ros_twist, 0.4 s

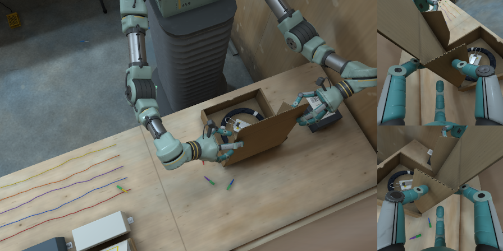R 656 -92 279, 5 88 -47, 100 -2 8, 54, tips 0 -35 146, 30 17 146, -31 18 146. L 653 163 279, 7 -88 -47, -100 -4 -8, 55, tips 0 35 146, 31 -18 146, -30 -18 146. Base. Camera 860 -332 1243, -31 12 -94, 37 93 0

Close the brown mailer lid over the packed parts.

right_twist: {linear: {x: -0.035, y: 0.030, z: -0.014}, angular: {x: 0.16, y: -0.17, z: 0.15}}
right_gripper: {position: 0.030}
right_thumb: {thumb_x: 0.000, thumb_y: 0.012, thumb_z: -0.002}
right_index: {index_x: -0.015, index_y: -0.009, index_z: -0.004}
right_middle: {middle_x: 0.016, middle_y: -0.010, middle_z: -0.004}
left_twist: {linear: {x: -0.036, y: -0.029, z: -0.012}, angular: {x: -0.18, y: -0.18, z: -0.14}}
left_gripper: {position: 0.028}
left_thumb: {thumb_x: 0.000, thumb_y: -0.020, thumb_z: -0.005}
left_index: {index_x: -0.021, index_y: 0.011, index_z: -0.005}
left_middle: {middle_x: 0.022, middle_y: 0.012, middle_z: -0.006}
cmd_vel: {linear: {x: 0.000, y: 0.000}, angular: {z: 0.000}}
